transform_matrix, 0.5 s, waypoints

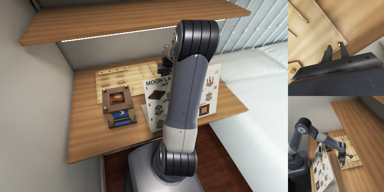R 533 -165 72, 9 -5 -99, -40 -92 1, 27. Base. Camera 12 132 655, 58 -17 -80, -28 -96 0
matrix: 0.911 -0.400 0.094 0.533 -0.398 -0.916 -0.048 -0.165 0.105 0.006 -0.994 0.072; gripper: 0.027
base: 0.000 0.000 0.000

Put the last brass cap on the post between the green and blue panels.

matrix: 0.541 -0.830 0.135 0.538 -0.804 -0.558 -0.206 -0.160 0.246 0.003 -0.969 0.069
